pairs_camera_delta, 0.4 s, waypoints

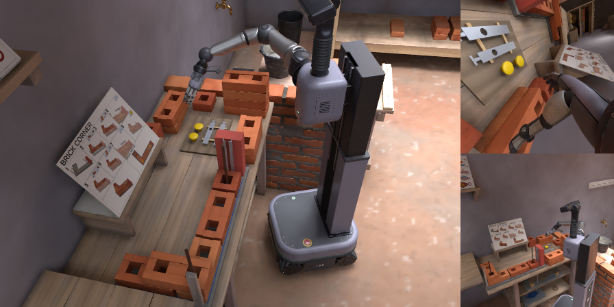R -181 -281 1925, -32 58 75, -24 71 -66, 81, tips 13 -28 92, 18 107 92, 3 107 94, -11 108 90. Base. Camera 1344, -7 -69 -72

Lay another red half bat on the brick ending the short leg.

position x=-6 y=-31 z=+96 rotation rx=+0.1 ry=-0.1 rz=+0.2 thumb thumb_x=+0 thumb_y=+1 thumb_z=+1 middle middle_x=+1 middle_y=+0 middle_z=+0 ring ring_x=+0 ring_y=+0 ring_z=+0 | base forward=+0 left=+0 turn_left=+0.0
